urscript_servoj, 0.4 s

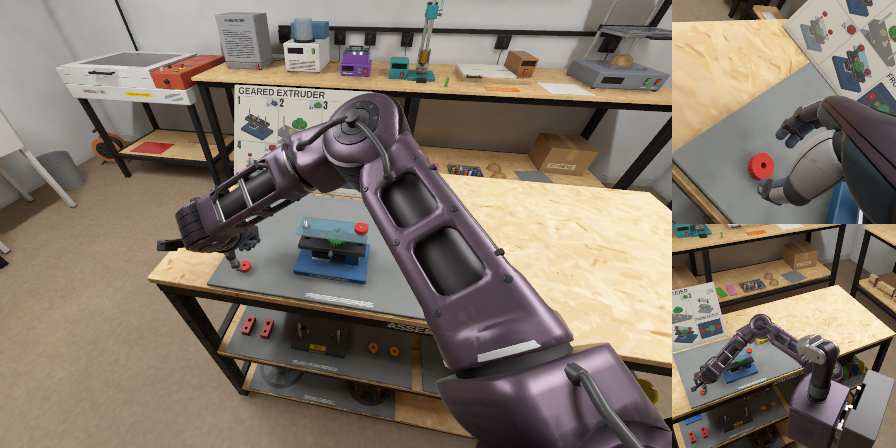R joints 109 8 -126 91 71 -67 112, 562 -1 53, 0 0 -100, 93 -38 0, 42, tips 13 13 104, 20 68 105, 5 67 105, -8 34 55, -18 33 50. Torso joints 603. Base. Head -24 42. Camera 128 -35 491, 68 -30 -67, -40 -92 0
servoj([1.9020, 0.1398, -2.1926, 1.5894, 1.2379, -1.1772, 1.9580])
rq_move(122)
set_thumb([0.013, 0.013, 0.104])
set_index([0.020, 0.068, 0.105])
set_middle([0.005, 0.067, 0.105])
set_ring([-0.008, 0.034, 0.055])
set_little([-0.018, 0.033, 0.050])
set_torso([0.603])
set_base([0.000, 0.000, 0.0000])
set_head([-0.4133, 0.7286])

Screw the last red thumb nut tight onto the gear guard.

servoj([1.8188, 0.1451, -2.1790, 1.5742, 1.1564, -1.1901, 1.9862])
rq_move(130)
set_index([0.020, 0.065, 0.105])
set_middle([0.005, 0.065, 0.105])
set_ring([-0.008, 0.034, 0.056])
set_little([-0.017, 0.033, 0.051])
set_base([0.000, 0.000, 0.0004])
set_head([-0.4105, 0.7298])
